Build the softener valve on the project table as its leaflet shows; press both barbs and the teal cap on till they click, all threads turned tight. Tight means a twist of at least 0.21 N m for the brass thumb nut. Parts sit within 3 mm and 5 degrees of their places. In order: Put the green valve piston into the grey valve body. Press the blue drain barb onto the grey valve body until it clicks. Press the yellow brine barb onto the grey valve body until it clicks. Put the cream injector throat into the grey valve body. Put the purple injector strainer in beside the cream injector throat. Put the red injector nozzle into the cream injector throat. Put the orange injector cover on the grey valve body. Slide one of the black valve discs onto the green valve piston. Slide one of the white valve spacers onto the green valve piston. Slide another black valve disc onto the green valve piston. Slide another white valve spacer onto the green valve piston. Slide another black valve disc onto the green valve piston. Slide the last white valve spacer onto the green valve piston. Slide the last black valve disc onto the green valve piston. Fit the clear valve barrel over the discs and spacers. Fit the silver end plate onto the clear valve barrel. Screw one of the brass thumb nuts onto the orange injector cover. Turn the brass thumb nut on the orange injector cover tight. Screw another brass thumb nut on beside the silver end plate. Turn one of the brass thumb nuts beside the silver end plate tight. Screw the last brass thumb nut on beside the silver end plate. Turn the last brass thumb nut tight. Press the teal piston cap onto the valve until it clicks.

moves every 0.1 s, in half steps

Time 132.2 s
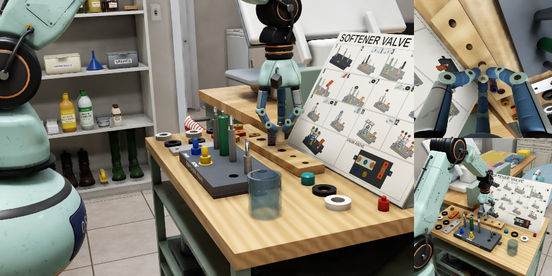C515 R537563506500600500426500567012t500487645i512507645m488507646e471453480

R467430453
R456436437
R448446426
R444454422
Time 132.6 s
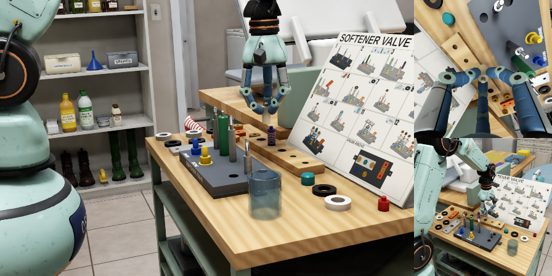C515 R528552494501600500426500567012t500487645i512507645m488507646e459442472

R442458420
R444468422
R446478424
R452492433
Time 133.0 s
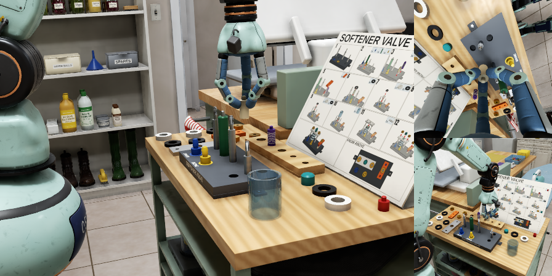C515 R516544477501600501426500567012t500487645i512507645m488507646e444434465

R462510445
R473538459
R483566475
R492578488
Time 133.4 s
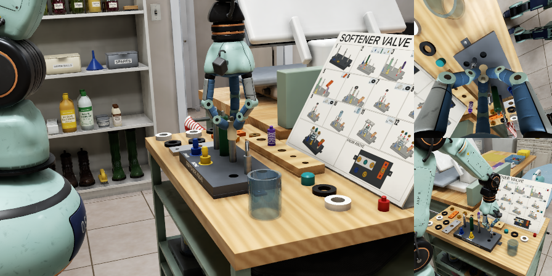C515 R509555467500600500426500567012t500487645i512507645m488507646e443434463

R496580494
R498566500
R500548502
R500530500
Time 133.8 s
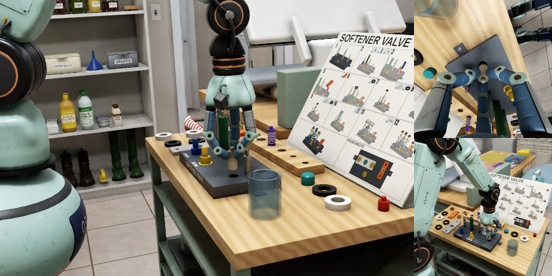C515 R509567467500600500426500567012t500487645i512507645m488507646e453438464

R500516500
R500506500i480487486m522489485
hold
hold
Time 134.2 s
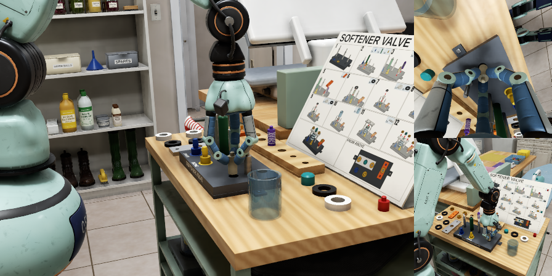C515 R509569467500600500426500567012t500487645i512507645m488507646e455439464

hold
hold
R502502500502500498500
R502506500
R500510500
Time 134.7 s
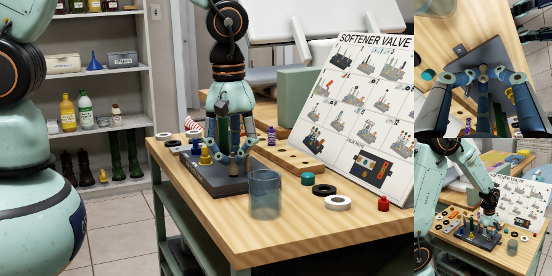C515 R509569467501600501426500567012t500487645i513507645m488507645e455439464

R500510500
R500510500
R500510500
R498510500
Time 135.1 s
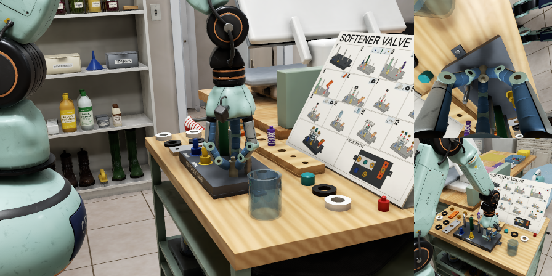C515 R509572467501600501426500567012t500487645i513507645m488507645e457440464

R498508500
R500510500
R500510500
R500510500
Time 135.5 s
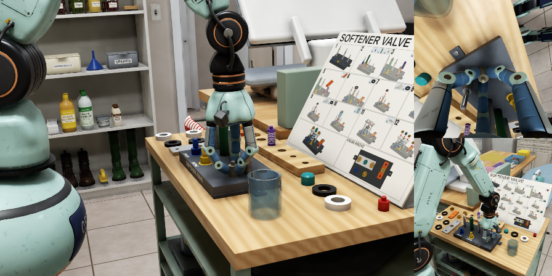C515 R509574467501600501426500567012t500487645i513507645m488507645e458441464

R500510500
R500510500
R500500500
hold
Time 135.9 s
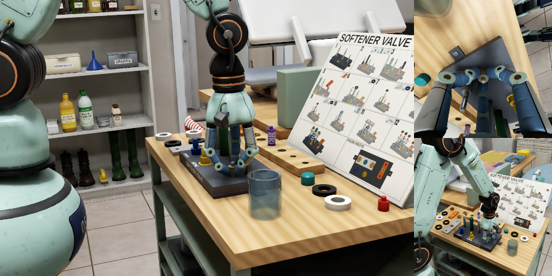C515 R509574467501600501426500567011t500487645i513507645m488507645e459441464

hold
hold
Ri479489487m521488486
hold
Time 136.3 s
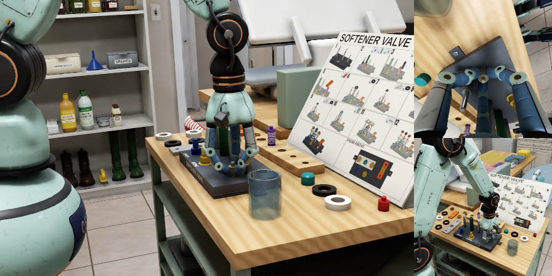C515 R509574467501600501426500567011t500487645i512507645m488507645e459441464

Rt500513493i483491490m517490489
Rt500505498i493496497m507496497
R500500500500502500500t500499500i501500500m500501500
Rt500497500i503501500m498502500
R500498500t500495500i504502500m496502500
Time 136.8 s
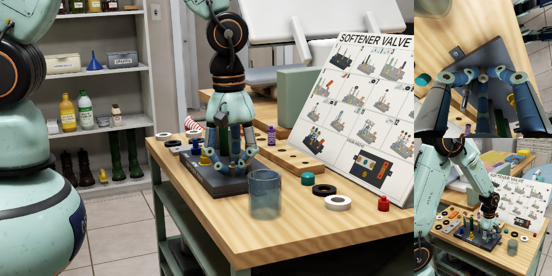C515 R509574467501600501427500568016t500484646i514508646m486508646e459441464

R500486500
R500470500m497502500
R500444500t500498500i502501500m497502500
R502420502t500498501i502501501
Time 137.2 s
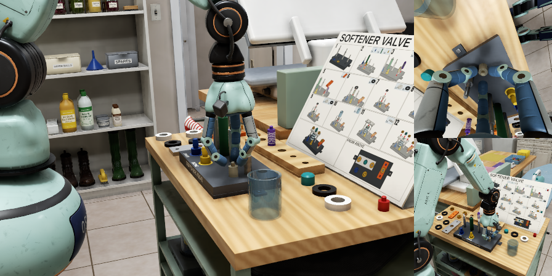C515 R509567467501600501427500568023t500480646i517509646m483510646e453438463

R506408512500506500500t500497501i502502501m498501501
R513404528500512500500
R527420553500522502500
R536442575500530502500
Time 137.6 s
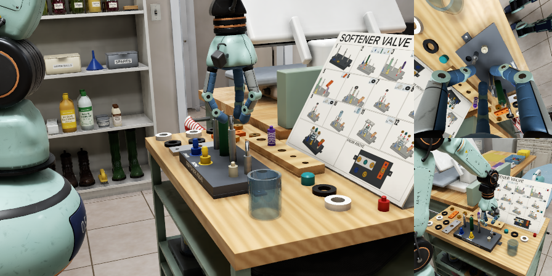C515 R512548473501600501433500574028t500478647i519511647m481511647e443434464

R545468591500534502500
R545490597500536500500
R547512599502538500500
R545526595502536500500
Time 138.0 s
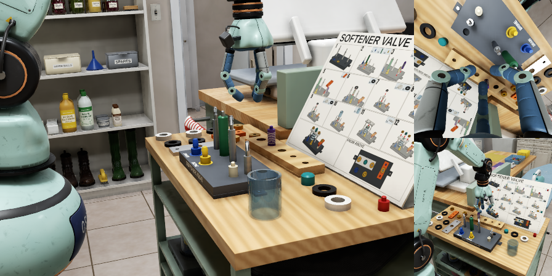C515 R522544494501600500455501590028t500478647i519511647m481511647e451438470

R547536597502536500500
R545540595502536500500
R538546581502530500500
R530554567500524500500
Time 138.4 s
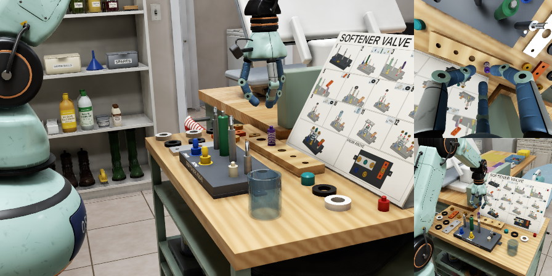C515 R531553514500600500480500598028t500478647i519511647m481511647e464447481

R519550541500514498500
R510542516502506498500
R502522502
hold
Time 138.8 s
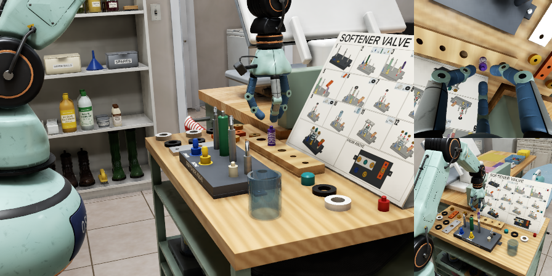C515 R534561519500600500486500599028t500478647i519511647m481511647e469453485

R498502500
hold
hold
R502508500
